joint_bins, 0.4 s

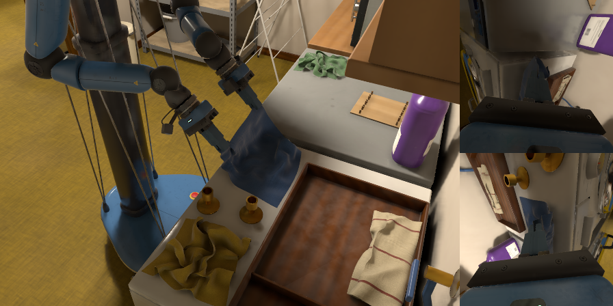R joints -16 -30 122 -16 -48 -68, 404 -166 948, 72 1 -69, -69 0 -72, 2. L joints -45 -19 116 -33 -66 -39, 404 45 948, 71 0 -71, 71 0 71, 2. Torso joints 795. Base. Camera 770 -835 1610, -34 66 -67, 89 46 0

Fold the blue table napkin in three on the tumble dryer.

117 144 150 129 84 127 7 156 128 158 151 113 86 8 128 128 128 128
